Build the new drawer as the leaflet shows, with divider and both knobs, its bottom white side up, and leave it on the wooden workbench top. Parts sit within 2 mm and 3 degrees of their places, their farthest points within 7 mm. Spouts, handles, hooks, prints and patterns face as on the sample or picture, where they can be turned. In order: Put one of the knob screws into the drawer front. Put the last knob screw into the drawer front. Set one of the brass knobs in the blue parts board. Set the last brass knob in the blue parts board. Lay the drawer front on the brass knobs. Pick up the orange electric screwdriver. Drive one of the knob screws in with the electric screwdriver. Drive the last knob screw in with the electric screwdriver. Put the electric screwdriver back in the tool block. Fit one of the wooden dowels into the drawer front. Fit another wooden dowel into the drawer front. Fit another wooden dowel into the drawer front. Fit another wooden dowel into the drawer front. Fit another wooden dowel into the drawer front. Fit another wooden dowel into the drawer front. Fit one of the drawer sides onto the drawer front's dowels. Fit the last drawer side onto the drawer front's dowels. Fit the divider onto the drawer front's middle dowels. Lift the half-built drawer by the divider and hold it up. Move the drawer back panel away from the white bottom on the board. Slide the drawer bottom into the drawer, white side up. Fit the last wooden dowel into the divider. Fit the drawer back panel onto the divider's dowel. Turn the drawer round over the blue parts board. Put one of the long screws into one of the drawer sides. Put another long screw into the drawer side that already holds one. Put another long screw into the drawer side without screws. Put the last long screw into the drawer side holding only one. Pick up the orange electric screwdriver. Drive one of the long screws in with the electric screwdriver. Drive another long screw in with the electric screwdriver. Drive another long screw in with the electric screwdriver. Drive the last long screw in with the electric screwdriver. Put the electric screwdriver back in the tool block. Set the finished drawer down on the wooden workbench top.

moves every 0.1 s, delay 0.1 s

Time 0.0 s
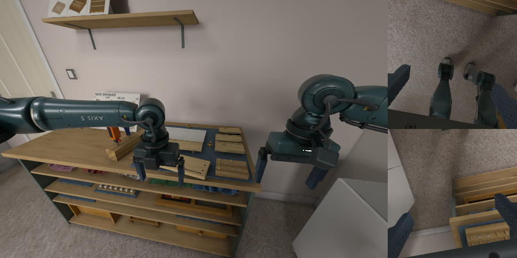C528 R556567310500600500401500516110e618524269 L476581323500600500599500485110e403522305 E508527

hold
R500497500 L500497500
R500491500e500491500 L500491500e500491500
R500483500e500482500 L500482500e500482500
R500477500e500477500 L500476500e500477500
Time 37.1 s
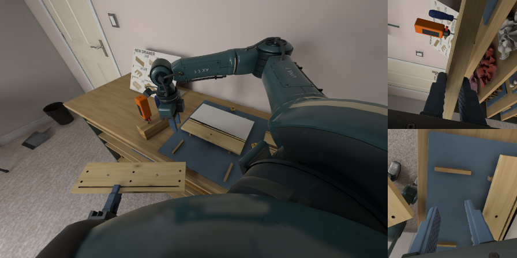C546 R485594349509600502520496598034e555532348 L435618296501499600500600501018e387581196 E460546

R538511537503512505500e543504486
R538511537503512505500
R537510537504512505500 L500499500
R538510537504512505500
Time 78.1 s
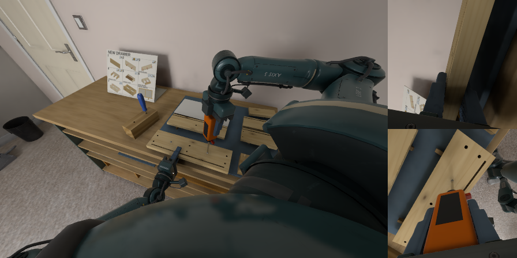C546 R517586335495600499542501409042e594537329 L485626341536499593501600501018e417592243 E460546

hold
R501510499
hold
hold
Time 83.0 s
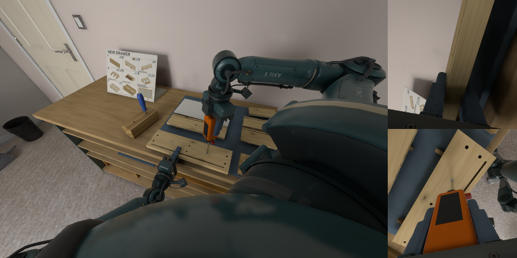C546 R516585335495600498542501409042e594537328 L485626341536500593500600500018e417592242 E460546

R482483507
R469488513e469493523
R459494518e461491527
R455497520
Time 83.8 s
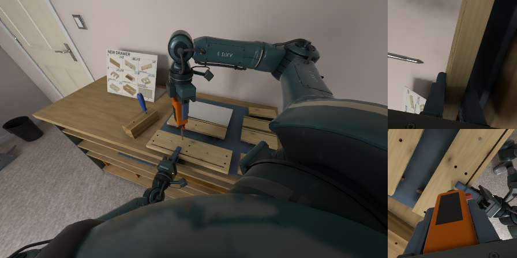C546 R487578348495600498542500409042e566532345 L485625341536499593500600500018e417592242 E460546

R463499516
R476505510
R489511505
R498509502
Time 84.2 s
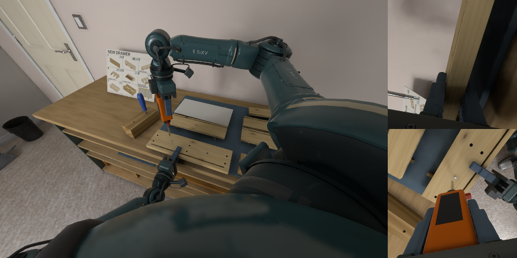C546 R474579354495600498542501409042e552532349 L485625341536499593500600501018e417592242 E460546

hold
R500499500
hold
hold
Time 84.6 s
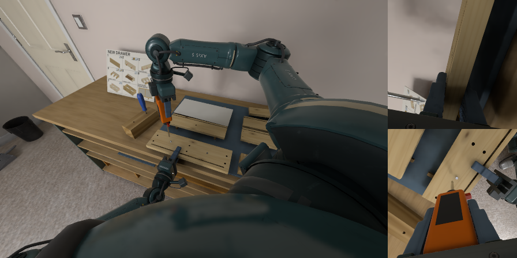C546 R473581354495600499542501409042e551533349 L485625341536499593500600500018e417592242 E460546

R502501496499500500500
R503504493
R503505494
R502505496
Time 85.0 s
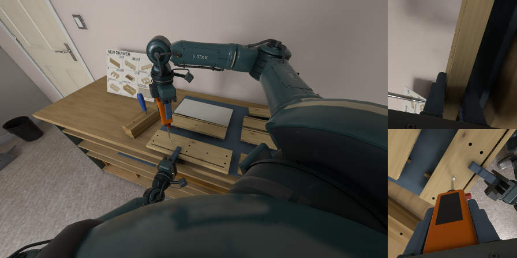C546 R474582352495600498542500409042e552533349 L485625341536499593500600501018e417592242 E460546

R501503498
R501501499499500500500
R500500500
hold
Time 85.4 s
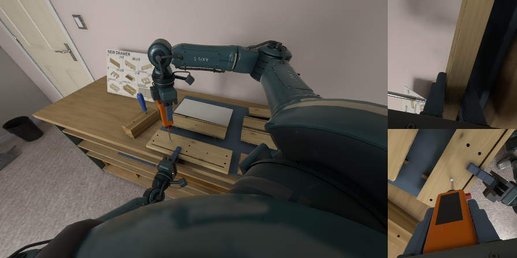C546 R475584351495600497542500409042e552534349 L485625341536499593500600501018e417592242 E460546

hold
R500499500501500500500
R499500501
R499503501e499497500
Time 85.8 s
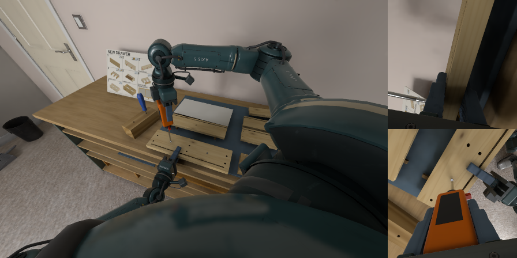C546 R475584352495600498542500409042e552534349 L485625341536499593500600501018e417592242 E460546

R500505500
R501505500500500499500
R501505500
R500506500
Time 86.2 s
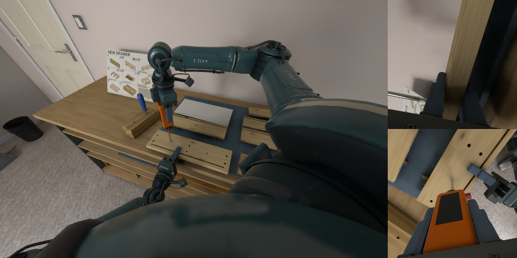C546 R474586352495600498542500409042e552534349 L485626341536499593500600501018e417592242 E460546

R501506500
R502507500500500499500
R502509500
R502511500
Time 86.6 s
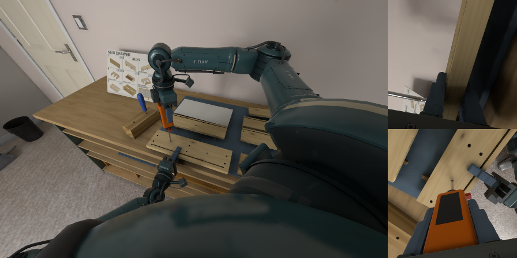C546 R475586352495600498542500409042e552534349 L485626341536499593500600500018e417592242 E460546

R502512500499500498500
R502513500
hold
hold
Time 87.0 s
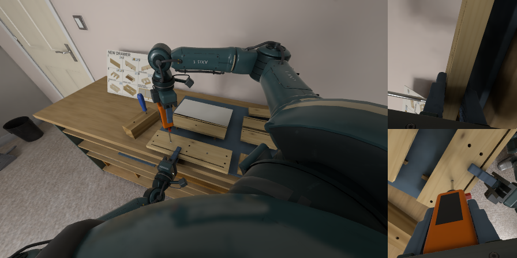C546 R474586352495600498542500409042e552534349 L485626341536499593500600500018e417592243 E460546

hold
hold
hold
R502513500
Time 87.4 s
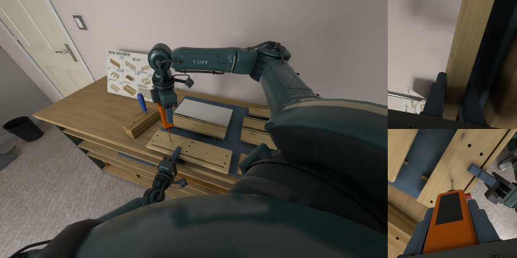C546 R475586352495600498542500409042e552534349 L485626341536499593500600501018e417592243 E460546

hold
hold
R502513500
hold
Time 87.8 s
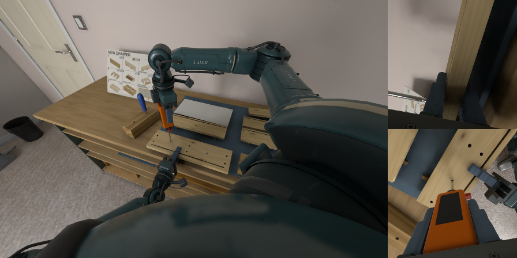C546 R475586352495600498542500409042e552534349 L485626341536499593500600500018e417592243 E460546

R502514500
hold
hold
R503514500
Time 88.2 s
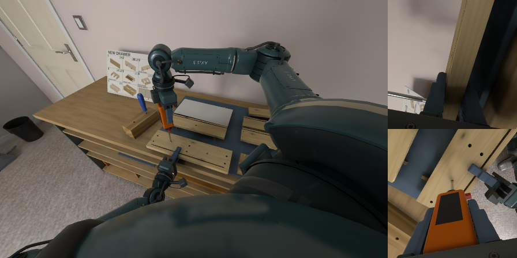C546 R474587352495600498542500409042e552535349 L485626341536500593500600500018e417592243 E460546

hold
hold
R502515500
R502515500499500497500
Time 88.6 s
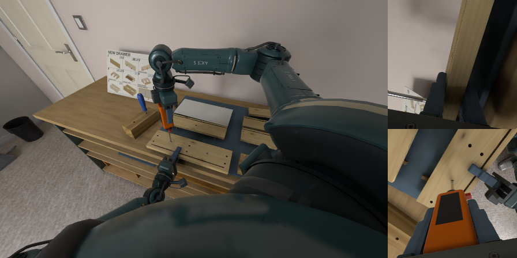C546 R475587352495600498542500409042e552535349 L485626341536500593500600500018e417592243 E460546

hold
hold
R503515500
hold
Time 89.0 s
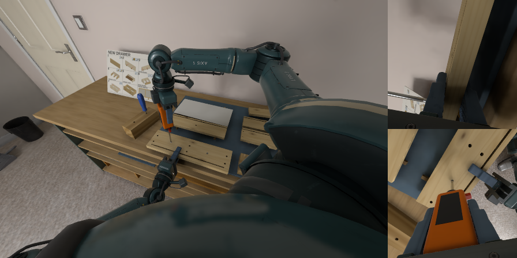C546 R474587352496600498542500409042e552535349 L485626341536500593500600500018e417592243 E460546

R503516500
hold
R503516500
hold
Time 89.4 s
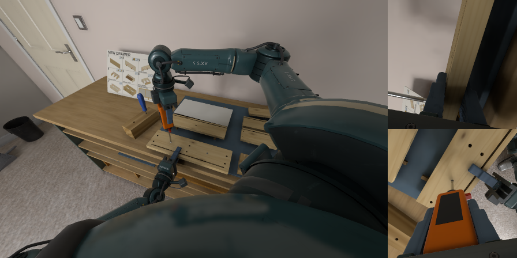C546 R474587352496600498542500409042e552535350 L485626341536500593500600500018e417592243 E460546

R503516500
hold
R503517500
hold
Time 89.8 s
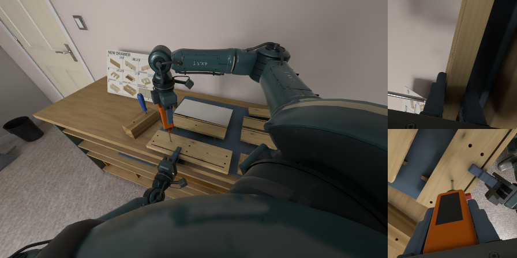C546 R474587352495600498542500409042e552535350 L485626341536500593500600500018e417592243 E460546

R503517500
hold
hold
hold
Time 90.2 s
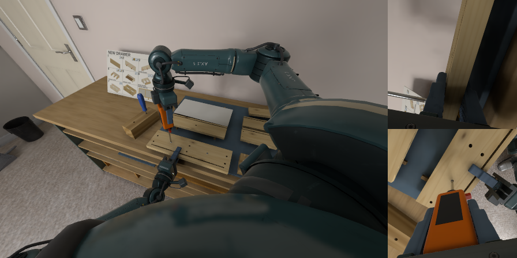C546 R475587352495600498543500410042e552535350 L485626341536500593500600500018e417592243 E460546

L499501501500499500500
hold
L500501502
hold
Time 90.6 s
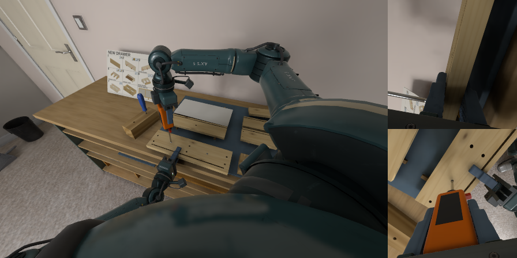C546 R475587352496600498544500410042e552535350 L485626341537500593500600500018e416592243 E460546

hold
hold
hold
hold
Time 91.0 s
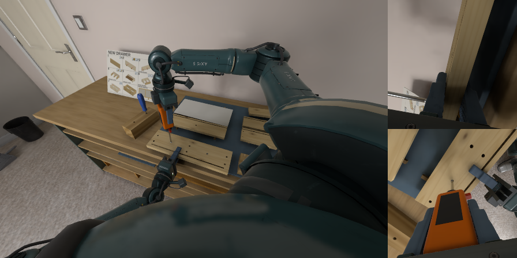C546 R475587352496600498544500410042e552535350 L485626341537500593500600500018e416592243 E460546

R502513501499503498500 L500501502500498500522
R502509501499503499500
R501505501499502500500
R500500501 L498501500
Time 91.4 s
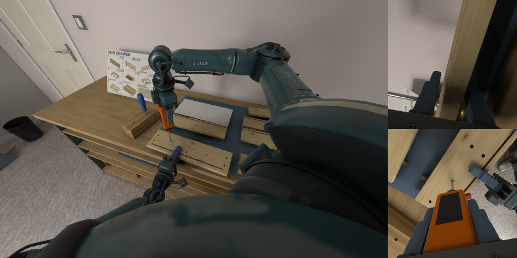C546 R475587352495600498543500410042e552535349 L485626341536500593500600500037e417592242 E460546

R499494500 L497500494
R499487500 L494500487
R500478500 L493500480e486499488
R500473500 L491500475
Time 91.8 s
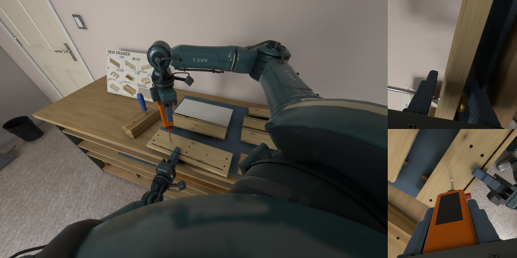C546 R475584352496600497542499409042e552534349 L483626337536500593500600500040e415593240 E460546

R500469500 L490497474
R500468500 L491493476
R500473500 L495482484
R500482500 L498473493
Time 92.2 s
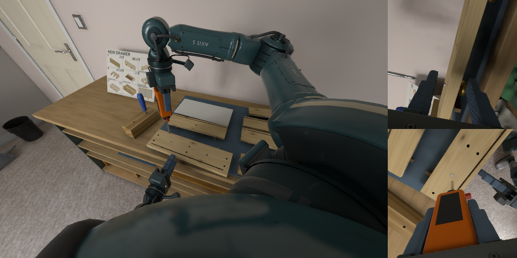C546 R475571352496600497542499409042e551529349 L479623327536500593500600500040e408592232 E460546

R500491500 L500474498e489490501
L500481499
L500490500
hold
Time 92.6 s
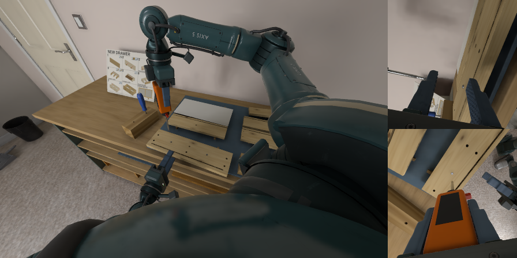C546 R475567352496600497542499409042e550528348 L479613326536500593501600500040e403588231 E460546

hold
hold
B502501505
B509504519
B516507537
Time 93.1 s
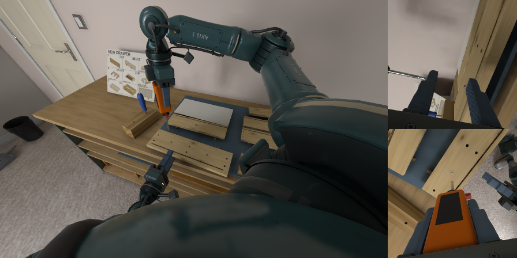C546 R474567352496600497542499409042e550528349 L479613326536500593500600500040e402588231 E460546

B522510549
B522511550
B518509541
R501498499501500501500 B511505525
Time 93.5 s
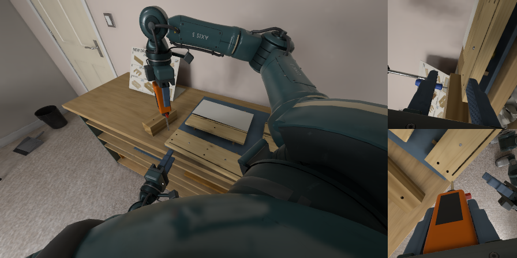C546 R475568352496600497542499409042e551528348 L479613326536500593501600500040e403588231 E460546

hold
hold
hold
hold
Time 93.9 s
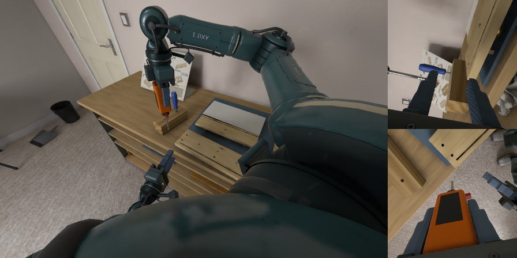C546 R474567352495600498542500409042e551528348 L479613326536500593500600500040e402588231 E460546

hold
hold
hold
R498500507500498500500
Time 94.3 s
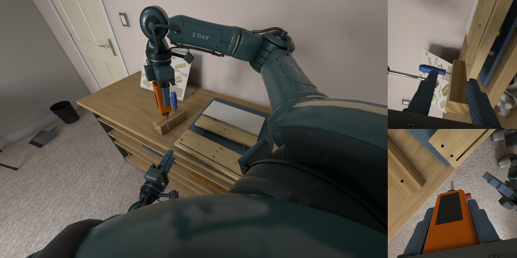C546 R474567352495600498542500409042e551528348 L479613326536500593501600500040e402588231 E460546

R494502515500495500500
R491504525500492500500
R488505534500490500500
R485506540501489500500
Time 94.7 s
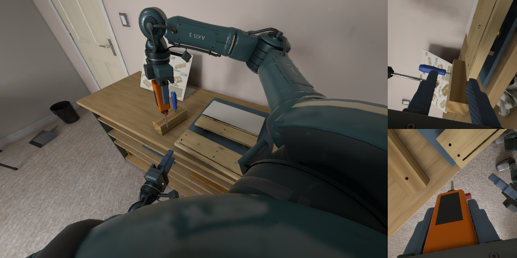C546 R472568358496600498548500412042e548528349 L479613326536500593501600500040e402588231 E460546

R484507543501487501500
R484506543501487501500
R485507543501487500500
R487509536501489500500
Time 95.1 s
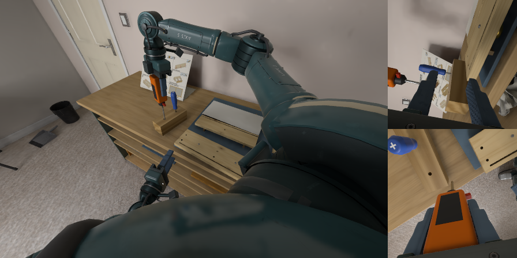C546 R466572376496600497563500422042e537529349 L479613326536500593501600500040e402588231 E460546

R490511527501492501500
R494513515501496501500
R497514506
R499509501
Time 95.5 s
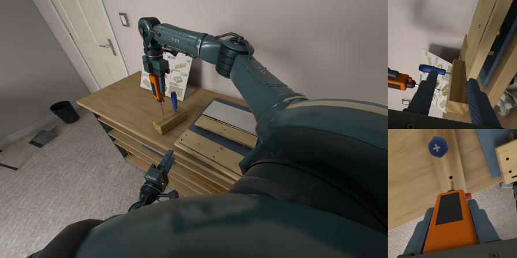C546 R462577388496600497572501431042e527531348 L479613326536500593501600500040e402588231 E460546

R500502500
hold
hold
R500503500500499500500
R500507500
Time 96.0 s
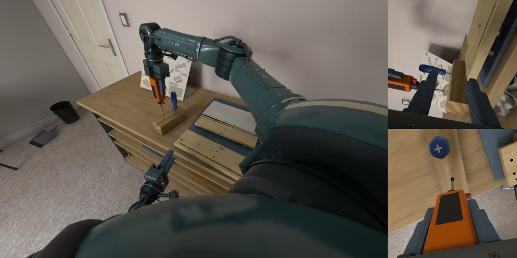C546 R462579388496600497572501431042e526532348 L479613326536500593501600500040e402588231 E460546

R501508500
R500507500
R500507500
R500506499
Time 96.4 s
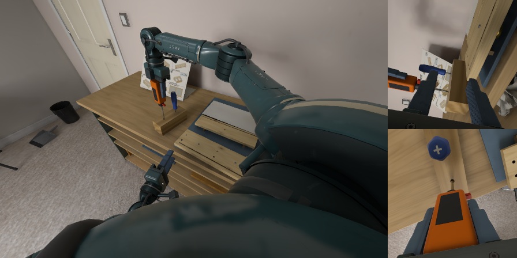C546 R462583388496600497573501431042e527534349 L479613326536500593501600500040e402588231 E460546

R500503499
R500500500
hold
hold
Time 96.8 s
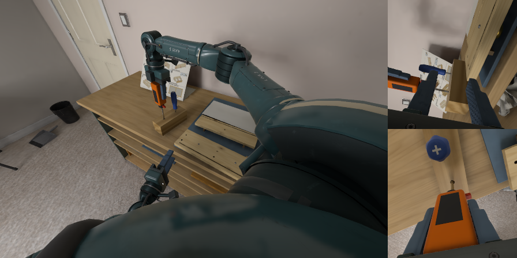C546 R462585388496600497573501431042e527535349 L479613326536500593501600500040e402588231 E460546

R500507500
R500515500
R500521500
R500522500
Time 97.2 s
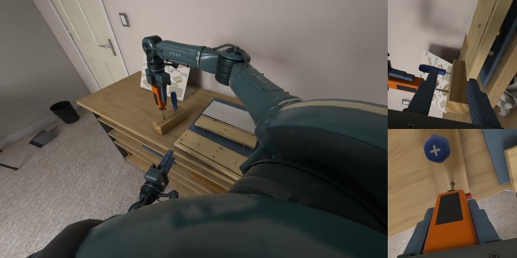C546 R462590388496600497573501432042e527536349 L479613326536500593501600500040e402588231 E460546

R500521500
R500517500
R500510500
R500503500500500500524
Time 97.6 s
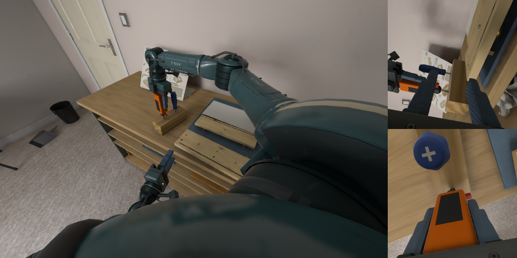C546 R462598388496600497573501432042e527541349 L479613326536500593501600500040e402588231 E460546

hold
hold
hold
hold
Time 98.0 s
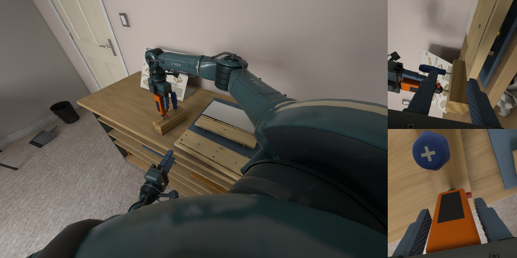C546 R462598389496600497573501432064e527541349 L479613326536500593501600500040e402588231 E460546

hold
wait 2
R500494500
R500486500
R500475500
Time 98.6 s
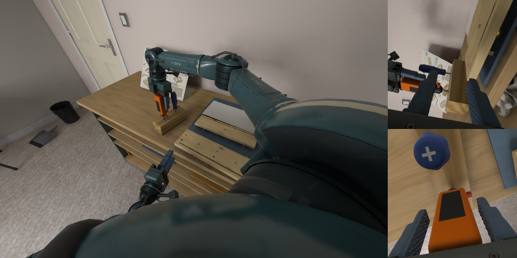C546 R462597388496600497573501432066e527541349 L479613326536500593501600500040e402588231 E460546

R500467500
R500464500
R500465499
R500473500
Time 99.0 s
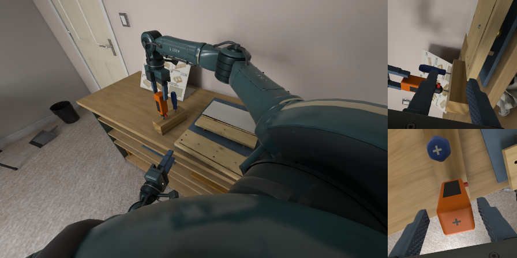C546 R462583389496600497573501431066e527535349 L479613326536500593501600500040e402588231 E460546

R500482500
R500491500
hold
hold
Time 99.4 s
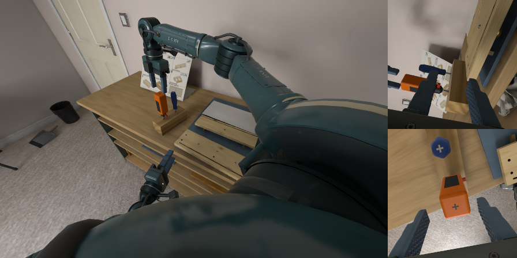C546 R462576388496600497573501431066e526531348 L479613326536500593501600500040e402588231 E460546

hold
B496500496
B484502486
B468504473
B455506462
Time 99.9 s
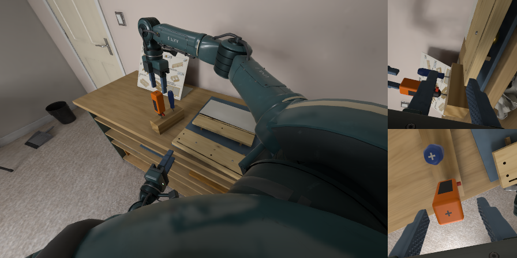C546 R462577388497600497573500431066e524531349 L479613325536500593501600499040e402588231 E460546

B450507457
B452507458
B461506466
B475504479
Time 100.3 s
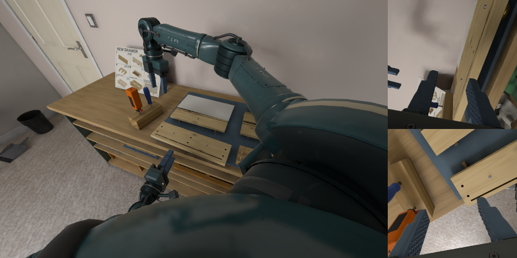C546 R462576389496600497573501431066e523531351 L479613326536500593500600500040e401588232 E460546

R498501501500500499500
hold
hold
hold
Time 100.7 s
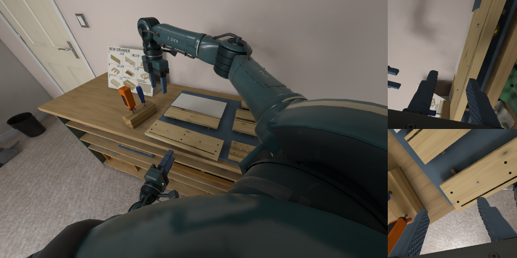C546 R462576388497600497573500431066e526531348 L479613326535500594501600500040e403588231 E460546

hold
hold
hold
R507503497500497500460 L497499508
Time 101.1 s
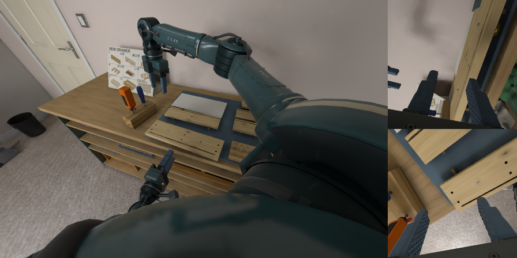C546 R462576388497600497573500431066e526531348 L479613326536500593501600500040e402588231 E460546

R516507493499494500460 L493497517
R527512489499490500460 L489495528
R536516485498487500467 L486494534500501500500
R542519482498485501500 L487494531e502489516
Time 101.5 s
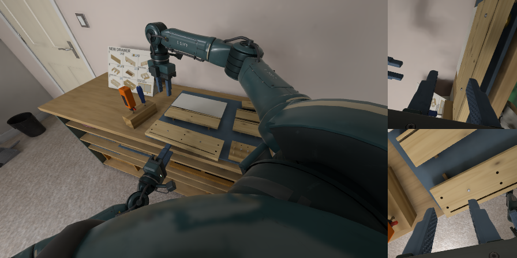C546 R470580385497600496580500440039e534533349 L475612335536500593500600500040e403587234 E460546

R544520481498483501500 L491496522
R544520481498483500500 L495498511
R544520481497483500500 L498500503
R544520481497483500500
